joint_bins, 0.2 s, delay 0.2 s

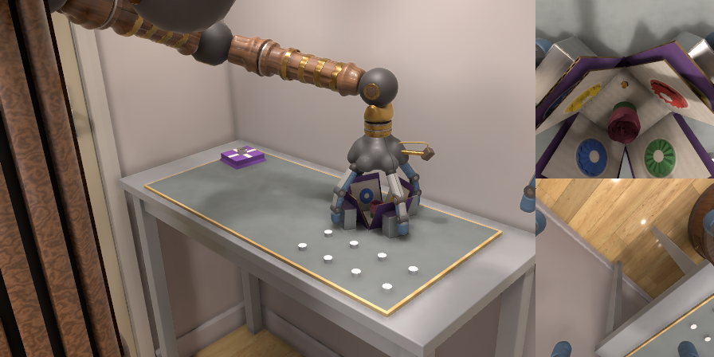R joints 91 105 -110 117 96 -66 -68, 482 -573 242, 0 0 -100, 0 100 0, 195, tips 0 -110 179, 109 0 179, 0 109 179, -109 0 179. L joints 17 68 -99 85 -112 80 -40, 651 -50 37, 0 0 -100, -37 -93 -1, 188, tips 0 109 177, 99 0 180, -1 -99 181, -103 0 179. Torso joints 389. Camera -241 -773 598, 57 72 -39, 76 -64 -7

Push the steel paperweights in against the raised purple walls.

128 128 128 128 128 128 128 255 128 128 128 128 128 128 128 128 128 128 128 128 128 128 128 128 128 128 128 215 128 125 128 133 128 126 129 124 126 124 129 126 128
